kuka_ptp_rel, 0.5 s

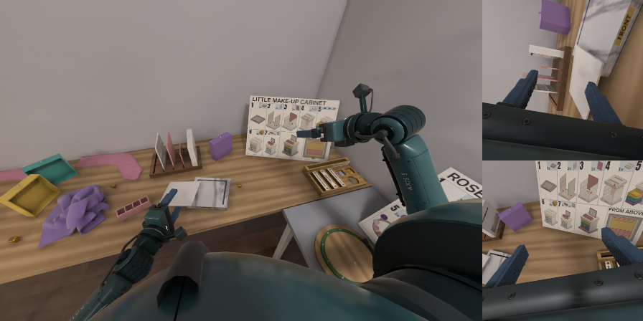R joints 4 44 20 132 -133 81 14, 463 -361 302, 82 7 -56, 8 -100 -1, 110. L joints -4 34 -36 116 -30 -26 148, 460 120 96, 90 -35 -25, -24 8 -97, 71. Torso joints 453. Base. Head -15 44. Camera 109 -21 585, 70 -19 -69, -26 -97 0

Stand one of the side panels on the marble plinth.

R: PTP_REL {A1 -0.05, A2 -0.03, A3 0.01, A4 0.00, A5 -0.02, A6 -0.04, A7 -0.03}
L: PTP_REL {A1 -2.44, A2 -3.10, A3 2.50, A4 -4.60, A5 -3.67, A6 5.24, A7 0.75}
